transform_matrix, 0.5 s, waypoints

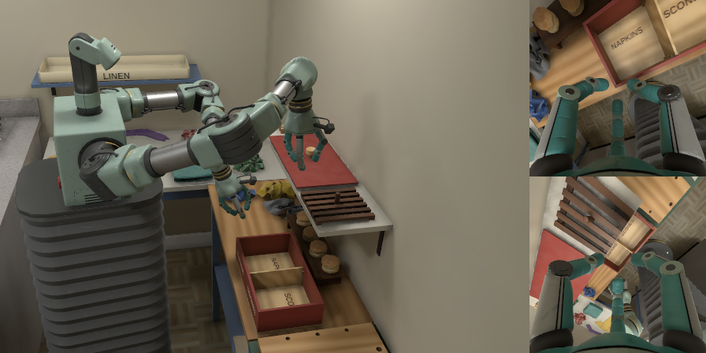R 553 -250 522, 14 -2 -99, -99 3 -14, 44, tips 0 -31 147, 26 15 147, -26 15 147. L 458 -3 221, 38 -6 -92, -10 -99 2, 32, tips 0 24 146, 21 -12 146, -20 -12 146. Base. Camera 18 -1380 1156, 31 82 -49, 94 -33 4
right matrix: -0.037 -0.990 0.139 0.553 -0.999 0.034 -0.023 -0.250 0.018 -0.140 -0.990 0.522; gripper: 0.044; thumb: 0.000 -0.031 0.147; index: 0.026 0.015 0.147; middle: -0.026 0.015 0.147
left matrix: 0.921 -0.098 0.376 0.458 -0.082 -0.995 -0.058 -0.003 0.380 0.022 -0.925 0.221; gripper: 0.032; thumb: 0.000 0.024 0.146; index: 0.021 -0.012 0.146; middle: -0.020 -0.012 0.146
base: 0.000 0.000 0.000

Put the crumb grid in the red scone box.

right matrix: 0.527 -0.826 0.202 0.613 -0.839 -0.543 -0.033 -0.258 0.137 -0.152 -0.979 0.487; gripper: 0.045; thumb: 0.000 -0.030 0.147; index: 0.026 0.016 0.147; middle: -0.026 0.016 0.147
left matrix: 0.923 -0.107 0.370 0.450 -0.096 -0.994 -0.048 0.100 0.373 0.009 -0.928 0.230; middle: -0.021 -0.012 0.146
